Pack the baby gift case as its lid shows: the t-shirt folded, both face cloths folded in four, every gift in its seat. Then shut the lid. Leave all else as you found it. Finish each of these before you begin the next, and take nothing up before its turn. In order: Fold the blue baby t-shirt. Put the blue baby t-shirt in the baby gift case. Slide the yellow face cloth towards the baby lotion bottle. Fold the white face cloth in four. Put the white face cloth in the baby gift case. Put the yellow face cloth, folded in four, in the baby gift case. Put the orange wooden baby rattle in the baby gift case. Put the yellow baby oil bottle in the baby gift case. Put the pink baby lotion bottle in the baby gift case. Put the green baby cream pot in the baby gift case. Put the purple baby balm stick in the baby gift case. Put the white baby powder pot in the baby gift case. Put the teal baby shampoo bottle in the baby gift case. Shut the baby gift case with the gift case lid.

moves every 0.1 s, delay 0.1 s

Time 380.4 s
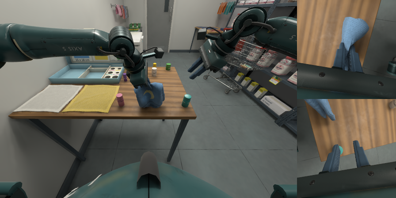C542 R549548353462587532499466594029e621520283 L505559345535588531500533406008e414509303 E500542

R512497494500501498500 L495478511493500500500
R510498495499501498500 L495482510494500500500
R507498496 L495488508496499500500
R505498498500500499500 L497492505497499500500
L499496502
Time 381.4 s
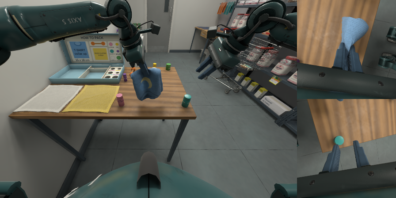C542 R556547350466588532500466594029e624520279 L502548351534592520501521402008e418507304 E500542

hold
hold
hold
hold
hold
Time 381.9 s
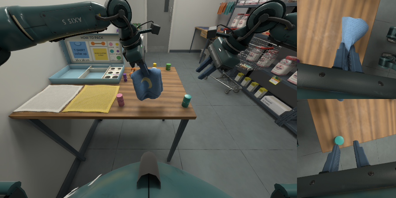C542 R556547350466588532500466594029e624520279 L502548351535592520501521402008e418507304 E500542

hold
hold
hold
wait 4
L500499500
R500495500e500492499 L500495500e500495500
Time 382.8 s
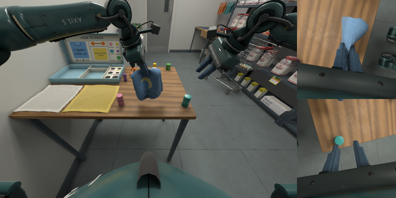C542 R556547350466588532500466594029e624520279 L502548351535592520501521402008e417507304 E500542

R500489500e500486499 L500488500e500488500
R500482499e500481499 L500482500e500482500
R500478499e500479500 L500477500e501479500
R500474500e499477501 L500474500e501477500
R500474500e499477501 L500475499e501477500
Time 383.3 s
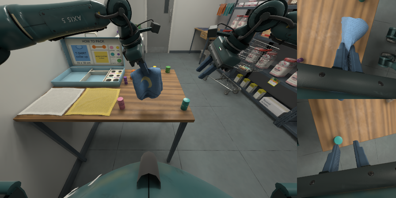C542 R556546350466588532500466594029e624520279 L502547351535592520501521402008e418508303 E500542

R500478500e500478500 L500478500e500478500
R500478500e500478500 L500478500e500478500
R500478500e500478500 L500478500e500478500
R500479500e500479500 L500479500e500479500
R500480500e500479500 L500480500e500479500
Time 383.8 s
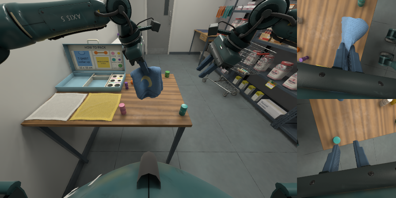C542 R556545350466588532500466594029e623520279 L502546351535592520501521402008e418508303 E500542

R500480500e500479500 L500479500e500479500
R500479500e500479500 L500479500e500479500
R500479500e500479500 L500479500e500479500
R500480500e500479500 L500480500e500479500
R500482500e500480500 L500481500e500480500
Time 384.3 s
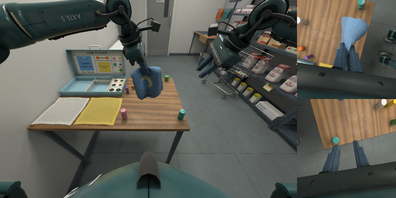C542 R556545350466588532500466594029e623520279 L502546351534592520501521402008e418507303 E500542

R500486500e501482500 L500486500e499482501
R500492500e501489500 L500493500e499490501
L500498500
hold
hold
